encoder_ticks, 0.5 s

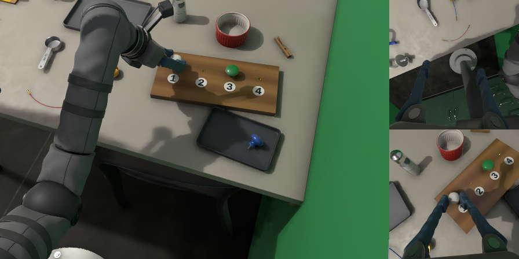R joints 41 -16 -7 81 119 112 165, 720 -121 48, 55 -17 -82, -28 -96 1, 30. L joints 103 37 -86 118 -114 117 -155, 414 110 198, 0 0 -100, -33 -94 0, 124. Camera 275 -446 710, 41 24 -88, 51 -86 0
2517,1869,1970,2970,3403,3323,3926,30,3223,2464,1068,3396,749,3379,279,124

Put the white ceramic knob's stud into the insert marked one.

2511,1881,1944,2983,3414,3343,3928,47,3223,2464,1068,3396,749,3379,279,124
